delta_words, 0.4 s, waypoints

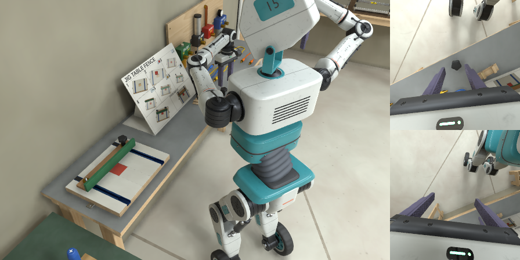R 465 673 1431, 0 100 -1, -88 0 -48, 128. L 158 881 1481, 0 100 -1, -71 -1 -70, 62. Base. Camera 965, 0 63 77, 100 0 0

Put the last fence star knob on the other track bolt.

R left 1 L left 2 down 14 tipaway 0 B500500500
